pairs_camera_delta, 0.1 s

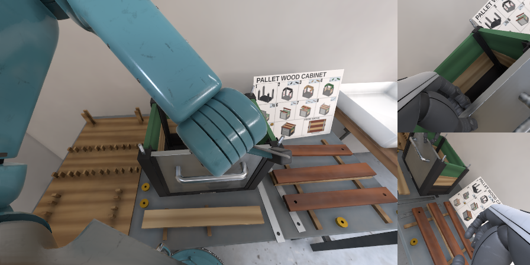R 573 122 186, 0 66 75, -49 -65 57, 19, tips 17 23 106, 17 71 107, 6 44 74. L 33 47 368, 0 65 76, 4 76 -65, 8, tips 16 -35 125, 24 -59 126, 6 -58 125. Base. Head 20 49. Camera 559, 0 -66 -75

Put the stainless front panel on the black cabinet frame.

R: position x=+0 y=+0 z=+0 grip=+1 thumb thumb_x=+0 thumb_y=+0 thumb_z=+0 index index_x=+0 index_y=+0 index_z=+0 middle middle_x=+0 middle_y=+0 middle_z=+0 | L: position x=+0 y=+0 z=-1 rotation rx=-0.1 ry=-0.1 rz=+0.0 grip=-8 thumb thumb_x=+2 thumb_y=-19 thumb_z=-7 index index_x=-2 index_y=+10 index_z=-4 middle middle_x=+0 middle_y=+8 middle_z=-4 | head pan=-0.1 tilt=+0.0
